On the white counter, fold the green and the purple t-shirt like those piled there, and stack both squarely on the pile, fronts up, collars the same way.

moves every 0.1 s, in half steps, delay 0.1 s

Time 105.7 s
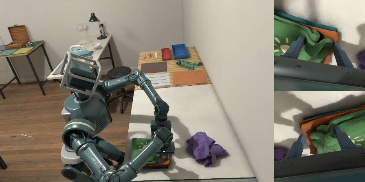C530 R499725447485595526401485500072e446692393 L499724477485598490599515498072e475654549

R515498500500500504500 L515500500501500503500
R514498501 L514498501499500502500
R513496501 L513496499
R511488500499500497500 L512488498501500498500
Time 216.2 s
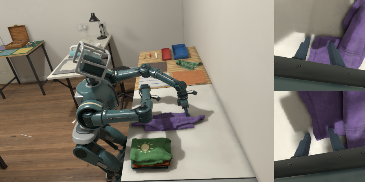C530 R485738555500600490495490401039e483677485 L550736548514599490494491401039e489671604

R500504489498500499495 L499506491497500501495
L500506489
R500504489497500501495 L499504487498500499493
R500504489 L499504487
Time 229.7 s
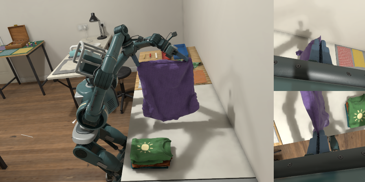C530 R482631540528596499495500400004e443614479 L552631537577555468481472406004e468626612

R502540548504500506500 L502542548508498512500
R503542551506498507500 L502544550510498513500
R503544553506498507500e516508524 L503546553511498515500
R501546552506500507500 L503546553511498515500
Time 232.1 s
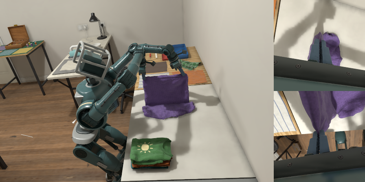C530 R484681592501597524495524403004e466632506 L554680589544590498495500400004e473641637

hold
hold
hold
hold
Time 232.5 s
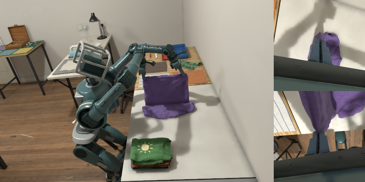C530 R484681592501597524495524403004e466632506 L554680589544590498495500400004e473641637

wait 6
L501500498 B500501500
R501500498 L500500496 B500502500
R500500494 L500500496 B500503500
R499500491 L499500493 B500504500
R500500489 L500500489 B500505500
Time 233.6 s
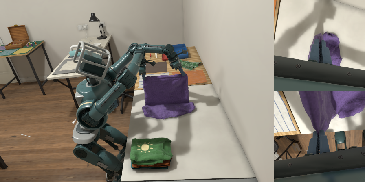C530 R484681592501597524495524403004e466632506 L554680589544590498495500400004e473641638

R498500488 L501500487 B500506500
R500500485 L500500485 B500508500
R498500482 L498500482 B500509500
R499500480 L499500480 B500510500
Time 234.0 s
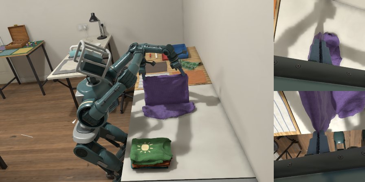C530 R484681592501597524495524403004e466632506 L554680589544590498495500400004e474640639

R499500480 L500500478 B500510500
R499500476 L499500476 B500511500
R497500475 L499500476 B500513500
R498500473 L500500474 B500514500
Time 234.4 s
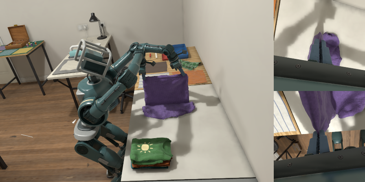C530 R484681592501597524495524403004e466631505 L554680588544590498495500400004e475640640

R500500474 L498500473 B500514500
R498500471 L499500470 B500515500
R497500469 L500500468e504492474 B500515500
R499498470 L497500469 B500516500
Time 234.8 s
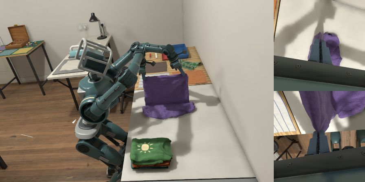C530 R484681592501597524495524403004e467631506 L555681588544590498495500400004e477640642

R500500468 L497498469 B500516500
R498500467 L498500467 B500517500
R499500465e489496468 L500500468 B500517500
R499500465 L499500465 B500518500
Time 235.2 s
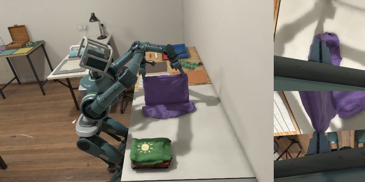C530 R484681592501597524495524403004e466631506 L554680589544590498495500400004e478640643

R498500467 L499500465 B500517500
R499498465 L499500465 B500517500
R497500464 L499500465 B500517500
R496500466 L498498467 B500517500
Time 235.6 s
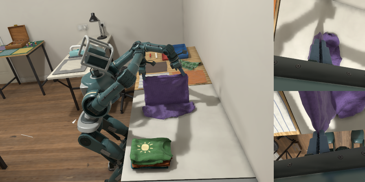C530 R484681592501597524495524403004e465632506 L555680588544590498495500400004e480640645

R498500467 L498500467e500496468 B500517500
R498500467 L498500467 B500517500
R498500467 L498500467 B500517500
R499500470 L497500469 B500516500
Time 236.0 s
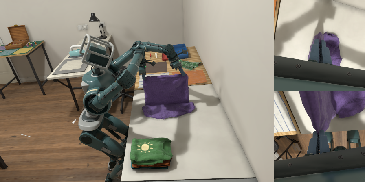C530 R484681592501597524495524403004e464633507 L554680589544590498495500400004e480640645

R499500470 L499500470 B500515500
R498500471 L499500470 B501515500
R498500473 L498500471 B501514500
R500500474e487500478 L499500476 B500513500
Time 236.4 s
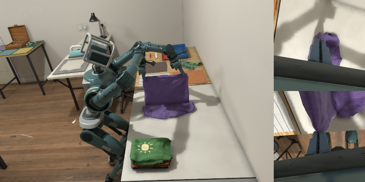C530 R484681593501597524495524403004e463634507 L555681589544590498495500400004e481641646

R499500476 L498498478 B499512500
R498498478 L498498478 B500511500
R499500480 L500500478 B500510500
R501500481 L501502481 B500509500
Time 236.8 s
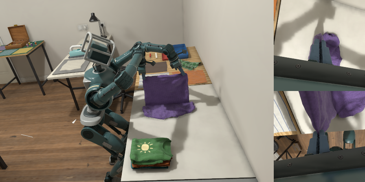C530 R484681593501597524495524403004e461635508 L555680589544590498495500400004e481642646

R498500484 L498500484 B500508500
R499500487 L499498487 B500507500
R500500489 L501500487 B500506500
R499500491 L499500491 B500505500
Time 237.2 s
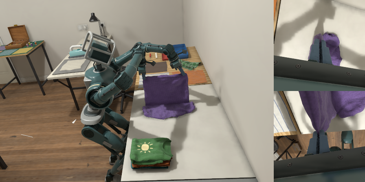C530 R484681593501597524495524403004e460636508 L554680589544590498495500400004e481643646

R499500493 L500500494 B500504500
L500500496
hold
hold
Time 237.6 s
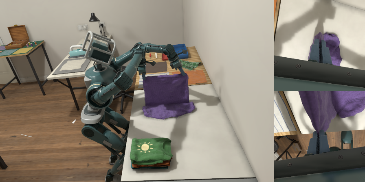C530 R484681593501597524495524403004e459636509 L554680589544590498495500400004e481644646

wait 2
L500500500
hold
R500504504 L500504504
R500516517 L500518517503500503500
R500532532 L501534535505498509500
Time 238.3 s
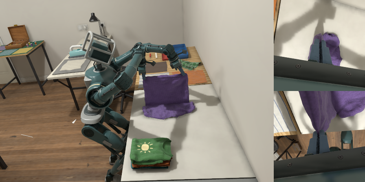C530 R484682593501597524495524403004e460636510 L554681589544590498495500400004e482644647

R500548549498500499500 L502548550506498511500
R500556558497500501500 L502556559508498512500
R501562563 L502562565509498514500
R500564565498500499500e531504564 L501564567507498514500e512518541
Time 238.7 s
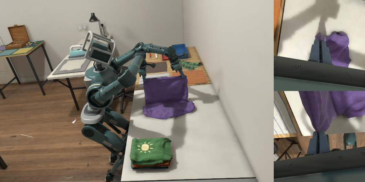C530 R484692604500597522495522403004e467637520 L555691600536593503496505400004e485648655

R501562563498500499500e527502567 L501564563506498513500e509516542
R500558560498500499500 L500558560504500510500e509518542
R500556554497500501500 L499556556503500510500e508522544
R501556552497500501500 L500554554498500510500e506522545
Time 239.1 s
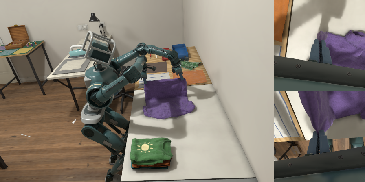C530 R484705617501598520495520402004e473639534 L555704613528596507496508400004e487651664

R501556552496500499500 L501556552494500510500
R498556553496500499500 L501556552490500509500
R499554551496500500500 L501556552489502506500
R500554549496500500500 L501554552489502506500
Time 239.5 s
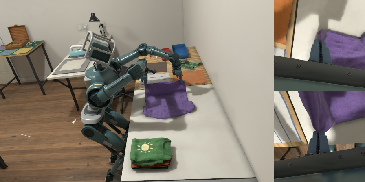C530 R484717628500599517495517402004e477643548 L555716625521598502495503400004e488658676

R500554548494500500500 L500552549486502507500
R501548546494500500500 L500548543486500507500e496530543
R501544541496500500500 L500544539487500506500e494522536
R499538534 L501538535489500506500
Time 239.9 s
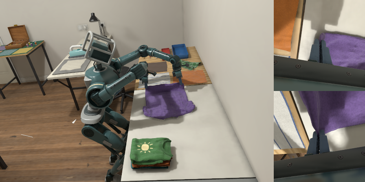C530 R484728638500599512495512401004e479650561 L555727635516598492494493400004e487664685

R500530528498500499500 L501532530490502504500
R500522522 L500524522492502503500
R499514513498500499500 L500512511
hold
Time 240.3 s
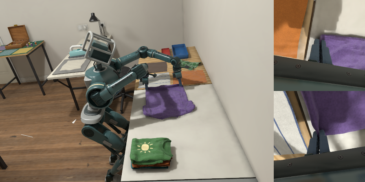C530 R484734643500599511495511401004e479653567 L556733640513598485494486401004e486668689

L500498500
hold
hold
hold
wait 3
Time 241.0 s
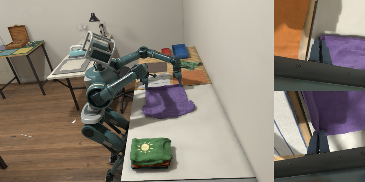C530 R484735644500599511495511401004e479653567 L556733640513598486494486401004e486668689

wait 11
R500500504506500500510 L501502503509498499510
R501500509513500501520 L501502507515498500520
R501500509517500500500 L500502511520500499500
R501500513520500499500 L500502517517500500500
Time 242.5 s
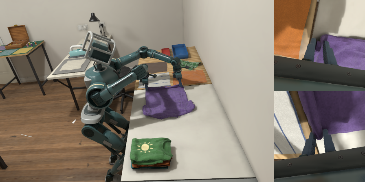C530 R484735645500598518495518402024e480654565 L556734642514599495494496400024e487666687

R501500520520500499500e504500484 L501500520511498500500
R503498525520500499500 L500496526
R500494526515500500500 L500494526500500500500
R501488520511502500507 L500490522498500499507
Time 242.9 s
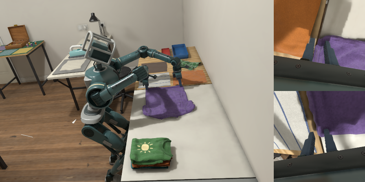C530 R485734650501595531495531405024e481655562 L556733647514599499495500400024e487666688

R499476504504506501500 L495478513498496499500
R496462483495508502513 L487464506500490500509
R493446465488514504500 L479448498497484501500e487466510
R492436456485518505507 L474440500497480501507
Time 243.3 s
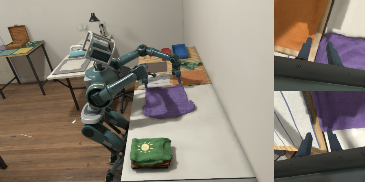C530 R484726647501596529489529405037e479650560 L553726648514599499502499400037e484661691

R490442460485518505500 L476444501497482501500
R492454467487514506500 L478456500497486501500
R497474481 L489478500498492499500
L496492500500496500500
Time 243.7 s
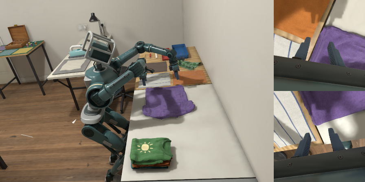C530 R482717640501598521478521405044e476643556 L549716648514599499512497401044e481656694

R500500500
hold
R499502497500502500500
R498500488499508502500 L492500499499494502500
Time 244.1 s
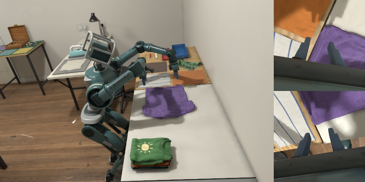C530 R482717640501598521478520405044e476643556 L549716648514599499513498401044e481656694

R498500478499512504500 L479500498497488501500
R495500468496516505500 L470500499497482501500
R494500461496522505503e491482473 L466500499497478501500e485486516
R493500454497526507500e489478468 L460500497497474503500e485484516
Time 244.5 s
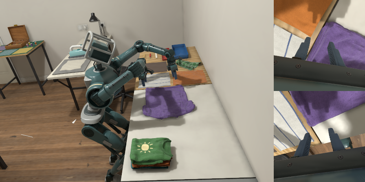C530 R481717634500598519466518408047e475641552 L544717648513599499525496403044e479655697

R492500450497526507500 L456500497496472505500e484488519
R491500447495528507500 L451500498496470505500e483490521
R491500442494532509500 L449500497496468505500e481488520
R490500438494534509500 L446500496496466505500
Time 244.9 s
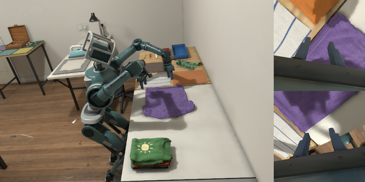C530 R479717622498599516446513417047e473636543 L534716648511599499546494411044e475652701

R489500435493534508503 L446500496496466505500
R488500433493536508500 L443500497498464506500
R490500434493536508500 L441500496498462506500
R491500432493538508500 L439500495498462506500e478484517
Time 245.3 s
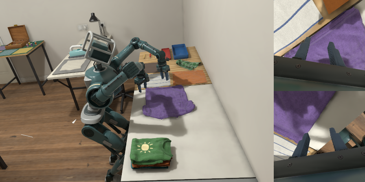C530 R477716608497599512426506433050e469633533 L522716647508600500567494426044e471650706

R489500431493538508500 L439500497498462506500
R488500433491538505500e468480457 L441500496499462504500
R488500433491536505500e466482461 L441500496499462504500
R489500435491536505503e467486459 L443500497498464506500
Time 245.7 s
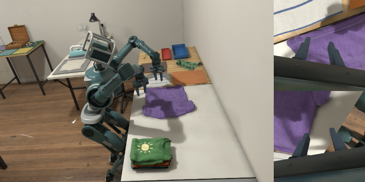C530 R475716594495600508410499456050e462629523 L509717646506600500585495448044e467647709

R491500436493534506500e469490460 L444500495498464506500
R492500439493532506500 L448500496499466504500
R491500442492532503500 L449500497499468504500
R491500447492530503500 L454500497499470504500
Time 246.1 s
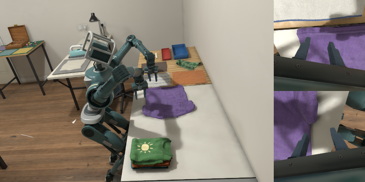C530 R472716581493600504402494480053e455628514 L498717646503600500596497471044e463646712

R491500451492526503500 L458500498500472504500e488488504
R492500456495524502500 L462500498500476504500e488488504
R493500463495520502503e481506471 L467500497499480504503e490492503
R495500468495516502500e490514472 L473500498499482502500
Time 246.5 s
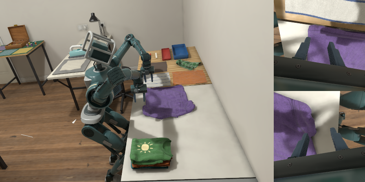C530 R471716571491600502400491498056e450628508 L489717645501600500599499489047e460644713

R497500475496514500500e494514476 L479500498501486503500
R499500487 L487500499
L496500500500498500500
hold
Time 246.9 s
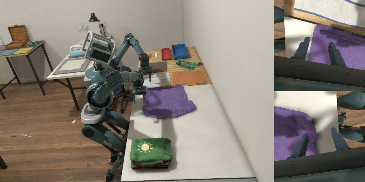C530 R470716568491600500400491505056e449630505 L486717645500600500600500495047e460643713

hold
hold
hold
R505510498500500496500 L500510500499500497500
R510518497500500489497e504508495 L497520501500500496500
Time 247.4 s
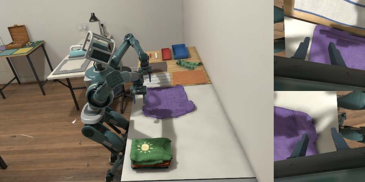C530 R471717568493600500400493505056e450630505 L486717645501600500600499495047e460643713

R512526496500500483500e503508497 L495530502500500494500
R515530495500500478500e508510497 L496534500499500491500e506518507
R515534495498500478500e515516495 L493540501499500491500e510524508
R515536495499500480500e522524494 L493542501499500491500e510528506
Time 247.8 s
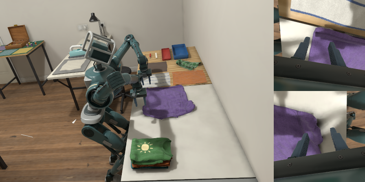C530 R473723567507600499400507504053e452632504 L485724645507600499600493495047e461647714

R512536496500500485500e525530493 L496540500500500494500e513526505
R509538499500500489500e526534493 L497536501500500496500e514528503
R504540500500500494500e528530500 L497534501e513534505
R501542498e528534500 L500532500e514528503
